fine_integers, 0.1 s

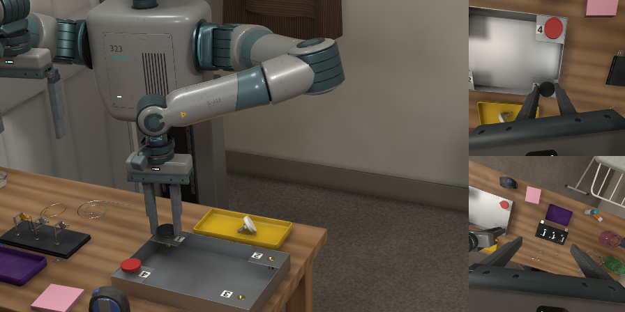R 602 -52 292, 0 0 -100, 0 -100 0, 128. L 557 203 61, 0 0 -100, 7 -100 0, 39. Camera 1881 756 904, -86 -26 -43, -26 96 -5
60190,-5214,29237,31396,-28,-33,12800,55695,20334,6063,31395,1034,12,3913

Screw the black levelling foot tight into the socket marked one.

60190,-5232,29235,31404,-29,-16,12800,55718,20337,5955,30166,-8716,-3,3715
